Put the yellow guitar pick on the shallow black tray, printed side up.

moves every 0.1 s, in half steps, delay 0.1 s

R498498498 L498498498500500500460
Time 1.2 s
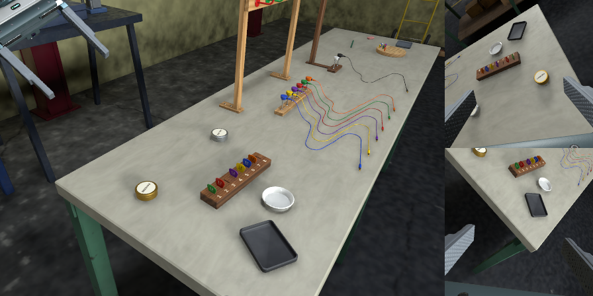C535 R487575287527566570593463499128e466581171 L430566405572562470439537430128e322585422

L514502498500500502460
L538510500497500506460
L570522502495498509460
L598532505493498511460
L610538509493498511460
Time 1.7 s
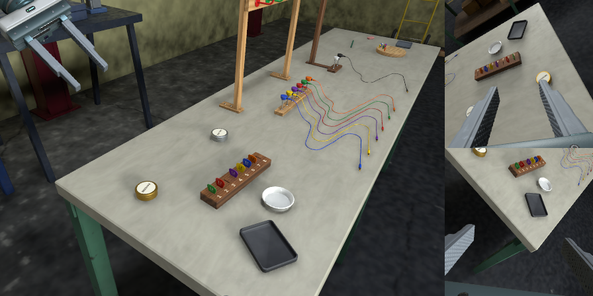C535 R487575287527566570593463499128e466581172 L440569406569564468437532429048e326578427

L610538511493498511465
L600538509493498511500
L587534510495496509500
L579532511495496507500
L577532511495496506500e586522502
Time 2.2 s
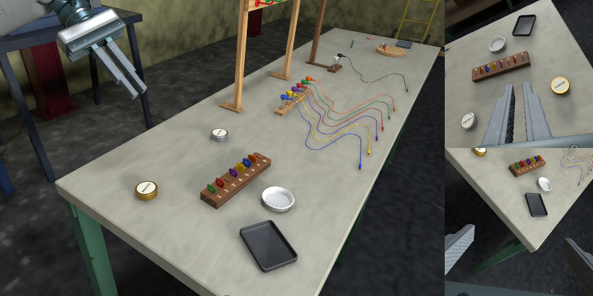C535 R487575287527566570593463499128e466581172 L461578408564569465436523427013e339561436

L587540510493498507500e614562487
L604548508493498509500e633572479
L614556507493498511500
L616560505494498513500
L613564501492496513500
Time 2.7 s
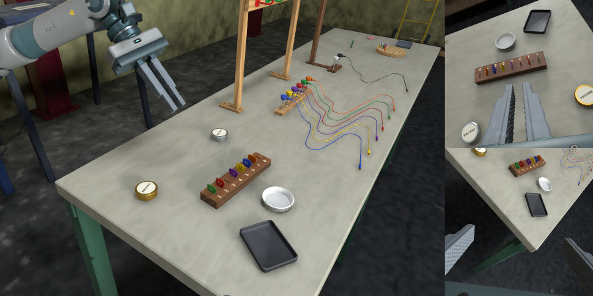C535 R487575287527566570593463499128e466581172 L483588411559571462435513425013e364573432

L607568496492496513500
L598570487492496513500
L587570482495498511500
L569562480495498509500
L549550479497498508500
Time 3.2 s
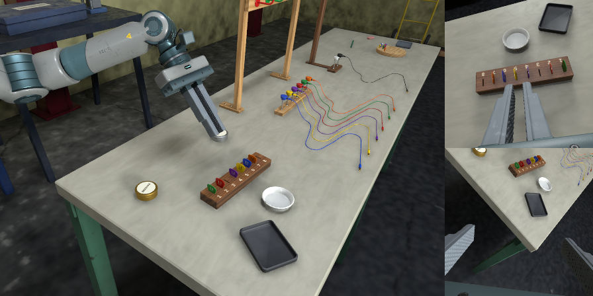C535 R487575287527566570593463499128e466581172 L502602409552574458435503424013e385578425

L526530485499496506500
hold
L500500496500498500500
hold
L498498500
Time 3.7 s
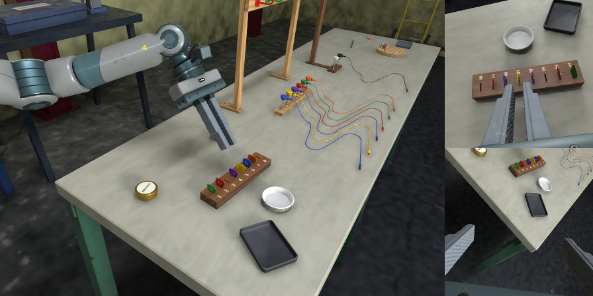C535 R487575287527566570593463499128e466581172 L507607407551575458436500423013e392580422

L500500498
L509514491
L518528482
L525540475
L527540475500500500500
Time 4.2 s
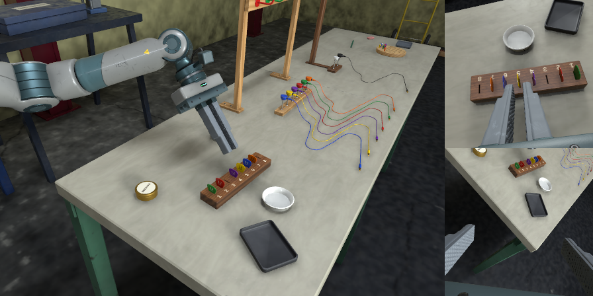C535 R487575287527566570593463499128e466581172 L509612405551575458436500423013e394581420

L523534476
L516524484
L510514487
L505508493
hold
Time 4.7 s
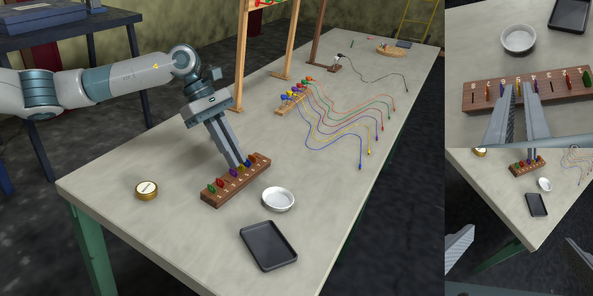C535 R487575287527566570593463499128e466581172 L513617402550575458436500423013e397584417

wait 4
L498496498
L496494498
hold
hold
hold
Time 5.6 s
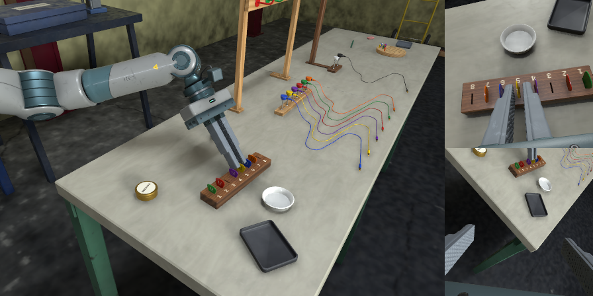C535 R487575287527566570593463499128e466581172 L513617402550575458436500423013e397584417

L498498498500500500487
hold
hold
hold
L498496498
L498488498
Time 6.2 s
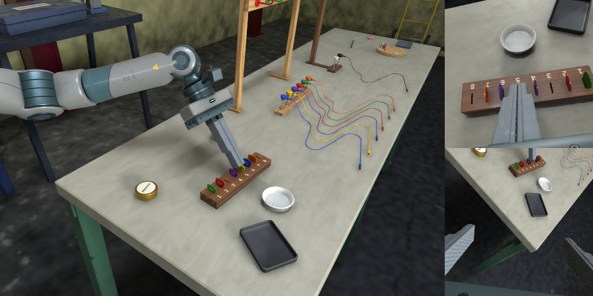C535 R487575287527566570593463499128e466581172 L513617402551575458436500423000e397584417

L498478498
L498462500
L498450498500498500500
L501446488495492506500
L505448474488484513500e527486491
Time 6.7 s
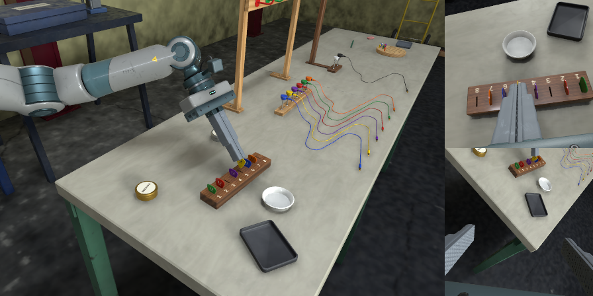C535 R487575287527566570593463499128e466581172 L513610401551575458437499422000e397581418

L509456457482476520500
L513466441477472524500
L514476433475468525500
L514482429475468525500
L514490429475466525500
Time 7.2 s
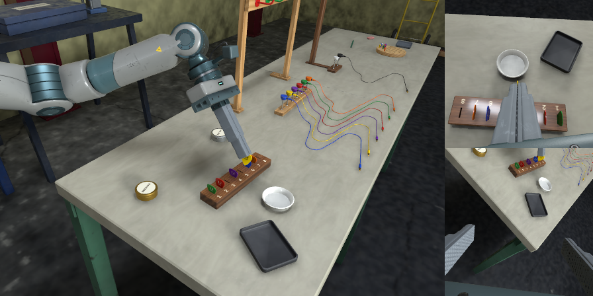C535 R487575287527566570593463499128e466580171 L516603390547577456456477413000e404580415

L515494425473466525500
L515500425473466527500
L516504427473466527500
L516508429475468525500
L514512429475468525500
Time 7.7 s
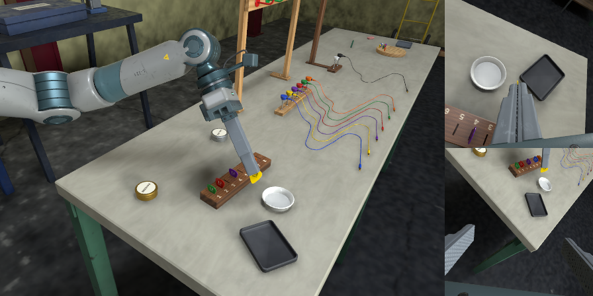C535 R487575287527566570593463499128e466580171 L519604376543577452482456412000e410581410

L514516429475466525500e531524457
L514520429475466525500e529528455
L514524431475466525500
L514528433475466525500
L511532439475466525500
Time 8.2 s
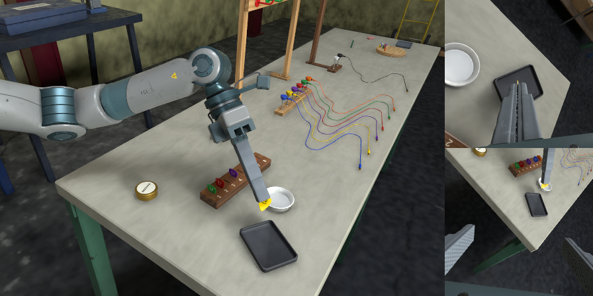C535 R487575287527566570593463499128e466581172 L523609360541575448516438423000e416588400

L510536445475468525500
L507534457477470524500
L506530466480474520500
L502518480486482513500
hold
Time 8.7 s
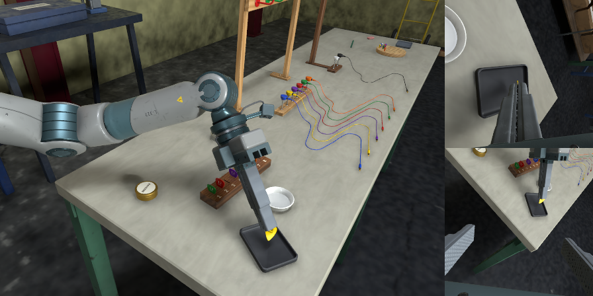C535 R487575287527566570593463499128e466581172 L525615351540573445540432439000e418592394

hold
L498498500
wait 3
L498512500
L498522500
L498528500
